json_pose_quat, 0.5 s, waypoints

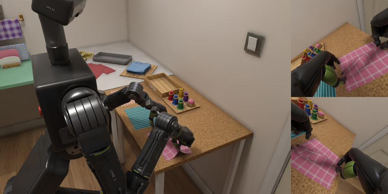R 406 -146 49, -3 13 -99, 100 9 -2, 0, tips 15 38 124, 17 52 125, 6 45 63, -10 43 56, -22 42 51. L 402 18 51, -1 -14 -99, -100 1 1, 31, tips 15 -15 125, 15 -79 125, 6 -44 74, -10 -40 66, -21 -39 59. Base. Camera -23 -729 731, 36 77 -52, 90 -44 -1
{"right": {"position": [0.406, -0.146, 0.049], "rotation": [0.056, -0.673, -0.737, -0.038], "gripper": 0.000, "thumb": [0.015, 0.038, 0.124], "index": [0.017, 0.052, 0.125], "middle": [0.006, 0.045, 0.063], "ring": [-0.010, 0.043, 0.056], "little": [-0.022, 0.042, 0.051]}, "left": {"position": [0.402, 0.018, 0.051], "rotation": [0.052, 0.703, -0.708, 0.046], "gripper": 0.031, "thumb": [0.015, -0.015, 0.125], "index": [0.015, -0.079, 0.125], "middle": [0.006, -0.044, 0.074], "ring": [-0.010, -0.040, 0.066], "little": [-0.021, -0.039, 0.059]}, "base": [0.000, 0.000, 0.000]}

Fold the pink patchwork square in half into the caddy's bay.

{"right": {"rotation": [0.055, -0.673, -0.737, -0.038], "thumb": [0.019, 0.065, 0.112], "index": [0.022, 0.028, 0.112]}, "left": {"position": [0.402, 0.018, 0.030], "gripper": 0.032, "ring": [-0.010, -0.041, 0.066], "little": [-0.021, -0.040, 0.059]}}
